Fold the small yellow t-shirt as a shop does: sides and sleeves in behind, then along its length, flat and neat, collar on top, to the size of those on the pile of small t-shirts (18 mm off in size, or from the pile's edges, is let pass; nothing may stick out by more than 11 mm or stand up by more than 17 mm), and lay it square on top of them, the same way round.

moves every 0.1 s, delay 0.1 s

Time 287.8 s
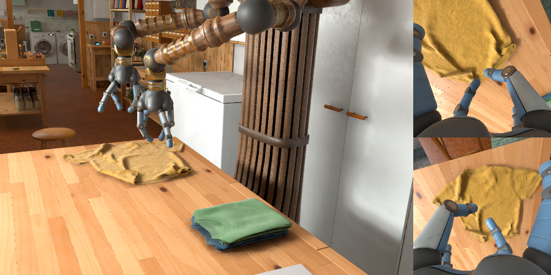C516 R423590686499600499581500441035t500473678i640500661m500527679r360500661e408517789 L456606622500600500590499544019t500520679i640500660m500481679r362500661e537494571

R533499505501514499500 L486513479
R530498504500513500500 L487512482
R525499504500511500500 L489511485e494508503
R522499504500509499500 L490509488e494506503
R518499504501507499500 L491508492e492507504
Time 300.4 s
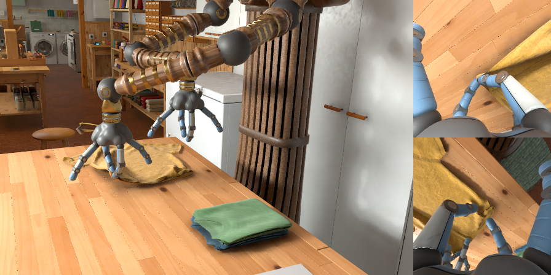C516 R486607639500600500534500406035t500473678i640500661m500527679r360500661e428538726 L425626587500600500439500579000t500500672i640500660m502483676r362500661e523517581

R501500501
hold
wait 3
L500499502
hold
R500499502
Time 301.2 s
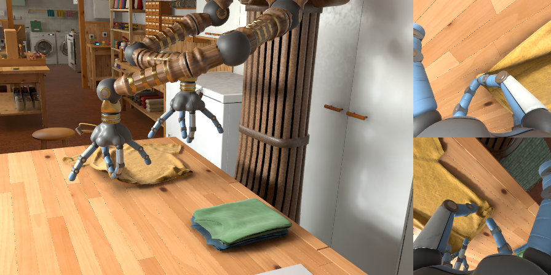C516 R486607639500600499534500406035t500473678i640500661m500527679r360500661e428538726 L425626587500600500439500579000t500500672i640500660m502483676r362500661e523517581

hold
R500499501500501500500
hold
R501500502500500500500
R501500502
hold
R500501501
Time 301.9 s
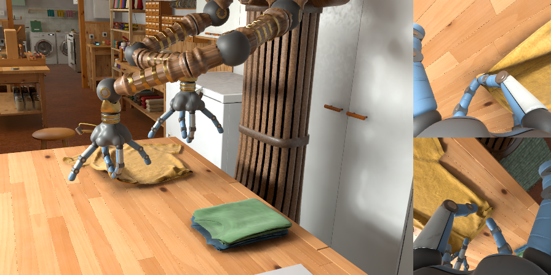C516 R486607639500600500533500406035t500473678i640500661m500527679r360500661e428538726 L425626587500600500439500579000t500500672i640500660m502483676r362500661e523517581

hold
R501501502
hold
R500501501
hold
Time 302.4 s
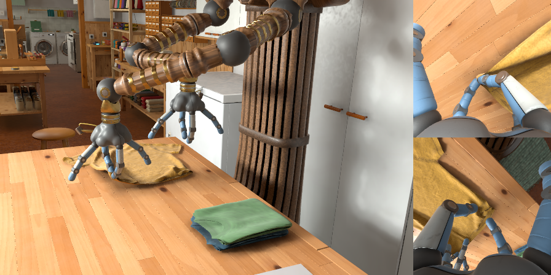C516 R486608639500600500533500406035t500473678i640500661m500527679r360500661e428539726 L425626587500600500439500579000t500500672i640500660m502483676r362500661e523517581

hold
R501500502
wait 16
R501500500500499500500
R501501499500498500500
R501502498500496500500
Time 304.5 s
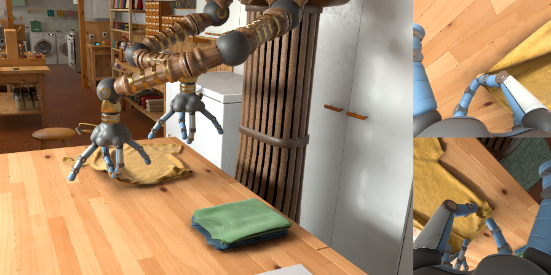C516 R486608639500600500535500406035t500473678i640500661m500527679r360500661e429539725 L425626587500600500439500579000t500500672i640500660m502483676r362500661e523517581

R501503496500494500500
R502505494500492500500
R502507492499491500500
R503508491499490500500
R503508492500489500500
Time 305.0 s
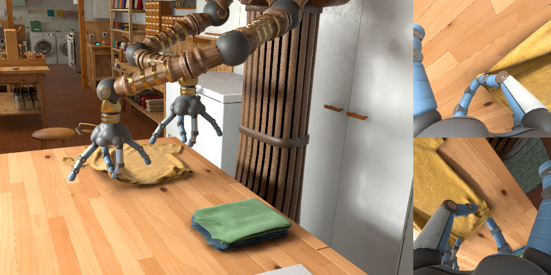C516 R487611635500600500547500412035t500473678i640500661m500527679r360500661e430538722 L425626587500600500439500579000t500500672i640500660m502483676r362500661e523517581

R503508492500489500500
R503508492499489500500
R503508493499489501500
R502508493500489501500
R503509493500489500500e504497491
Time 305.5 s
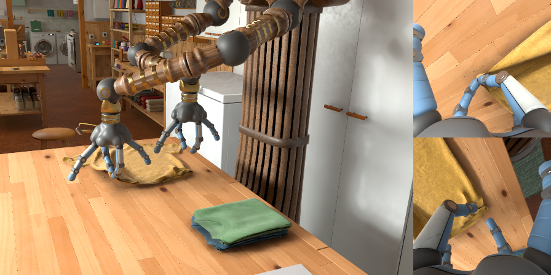C516 R488616630500600500565500424035t500473678i640500661m500527679r360500661e433537717 L425626587500600500439500579000t500500672i640500660m502483676r362500661e523517581

R503509494499489500500e504498493
R503509495499489500500e504499494
R503509496500490500500
R503510496500489500500
R504509496499490500500
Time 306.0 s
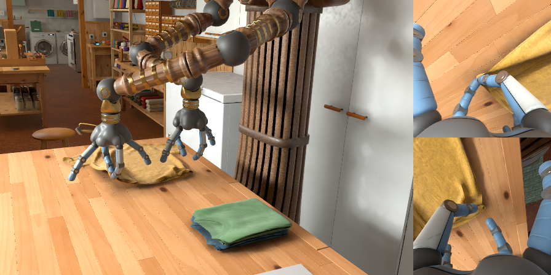C516 R490622626500600501579501439035t500473678i640500661m500527679r360500661e436537713 L425626587500600500439500579000t500500672i640500660m502483676r362500661e523518581

R503510497499494500500
R503511498
R503512498500500500500
R503512498
R503511498
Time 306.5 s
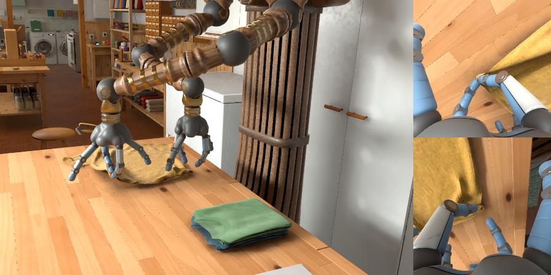C516 R491628624500600500584500445035t500473678i640500661m500527679r360500661e439539711 L425626587500600500439500579000t500500672i640500660m502483676r362500661e523517581

R503510498
R504508498
R504506497
R504505497
R504504497
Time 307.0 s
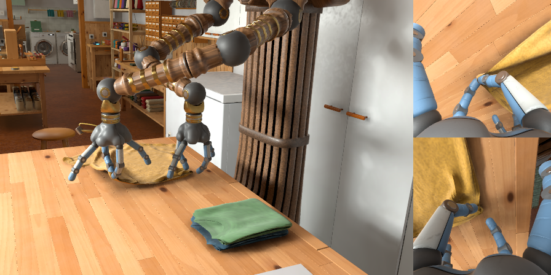C516 R493633622500600500584500445035t500473678i640500661m500527679r360500661e442541710 L425626587500600500439500579000t500500672i640500660m502483676r362500661e523517581

R505503497
R505502497e505498493
R505502497
R504502498
R504502499
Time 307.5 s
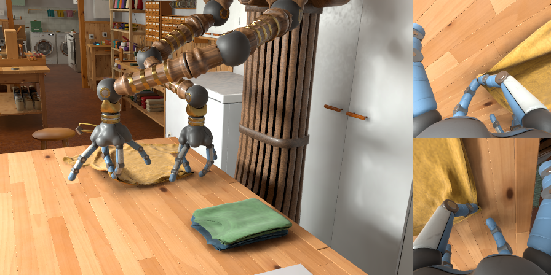C516 R495635619500600500584500445035t500472678i640500661m500527679r360500661e444541707 L425626587500600500439500579000t500500672i640500660m502483676r362500661e523518581

R503501499
R503500500
hold
R501500501
hold
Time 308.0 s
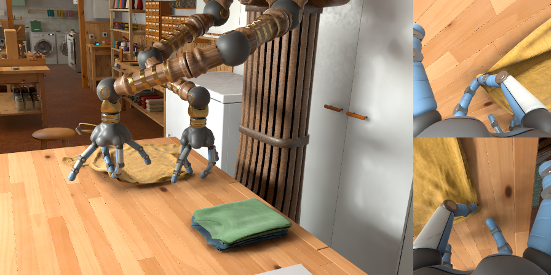C516 R496636619500600500584500445035t500472678i640500661m500527679r360500661e445541706 L425626587500600500439500579000t500500672i640500660m502483676r362500661e523518581

hold
hold
hold
R500501501
hold
hold
hold
R501501501
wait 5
R501501501
R503501501 L500500501
R504501500 L500501500
R505501500 L500501499
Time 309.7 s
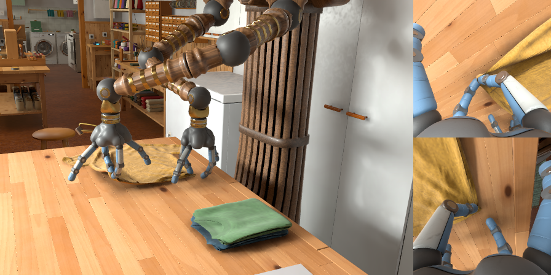C516 R497636618499600500584501445035t500472678i640500661m500527679r360500661e446542706 L425626587500600500439500579000t500500672i640500660m502483676r362500661e523518581

R505501500 L500501498
R505501500 L500502498
R506501500 L500502498
R506501500 L500502498
R506501500 L501502498
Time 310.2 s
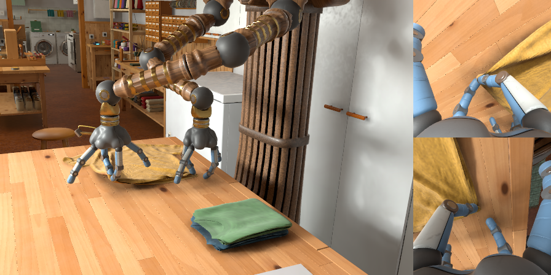C516 R500636617500600500584501445035t500472678i640500661m500527679r360500661e447542704 L424628585500600500439500579000t500500672i640500660m502483676r362500661e522519582

R506501500 L501502499
R506501500 L500502499
R505501500 L499501498
R505501500 L500501498
R506501500 L500502498
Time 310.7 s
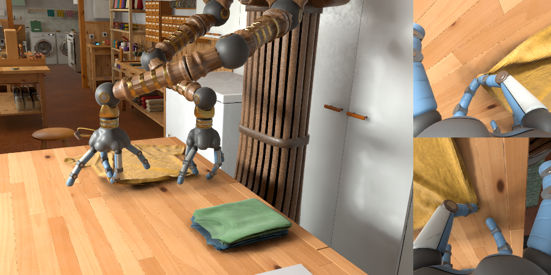C516 R502636617500600500584501445036t500472678i640500661m500527679r360500661e449542703 L424629583500600500439500579000t500500672i640500660m502483676r362500661e522520582

R506501500 L500502498
R505502500 L500501499
R504502501 L500500499
R504501501 L500500500
hold
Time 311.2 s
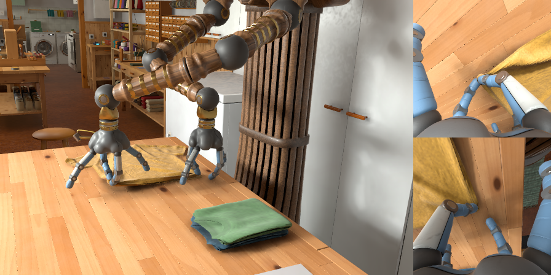C516 R504636616499600500584501445036t500472678i640500661m500527679r360500661e450542702 L424630582500600500439500579000t500500672i640500660m502483676r362500661e522521583

hold
L500499501
hold
hold
Rt500498501m500503500
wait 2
Rt500499500m500501500
hold
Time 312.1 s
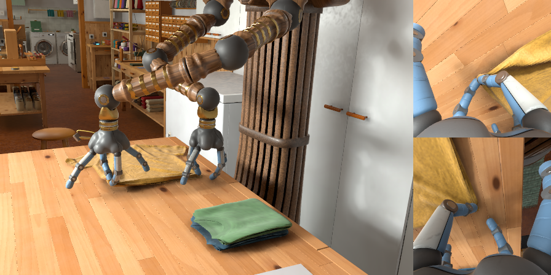C516 R504636616499600500584501445039t500471678i640500661m500530679r360500661e450542702 L424630582500600500439500579000t500500672i640500660m502483676r362500661e522521583

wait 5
R501499502
R501497502
R501495502
R500492502
R500489502
R501487502
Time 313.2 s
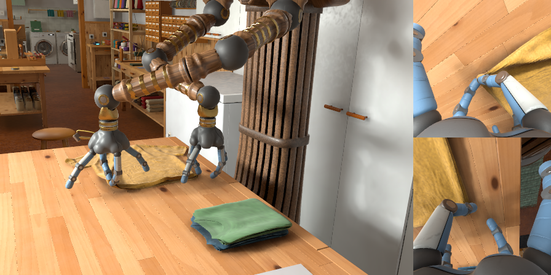C516 R505632616500600500584500445040t500471678i640500661m500530679r360500661e449541702 L424630582500600500439500579000t500500672i640500660m502483676r362500661e522521583

R501485501e497492497
R501484501e496490497
R500482503500499500500
R496481506500498500500
R491481510500497500500
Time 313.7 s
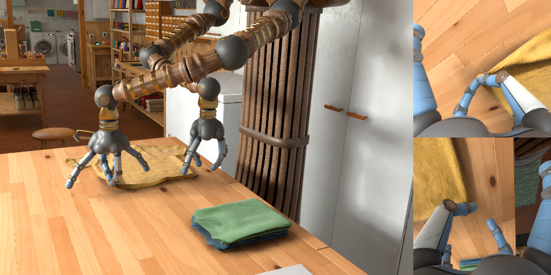C516 R505624617500600500584500446040t500471678i640500661m500530679r360500661e446537702 L424630582500600500439500579000t500500672i640500660m502483676r362500661e522521583

R486480516500496500500
R482479520500496500500
R478480523500496500500e477490520
R475480526501497500500e475489524
R472480528501497500500e475489526
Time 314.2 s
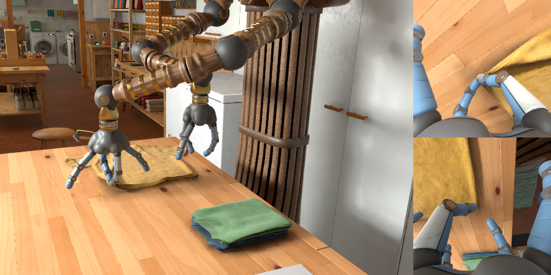C516 R495614626500600499588500452040t500471678i640500661m500530679r360500661e434532713 L424630582500600500439500579000t500500672i640500660m502483676r362500661e522521583

R470480528501496499500e475489528
R469481528501496499500e476490531
R468482528501497500500e477490532
R469482527501497500500e479489531
R470483525501496500500e481488530
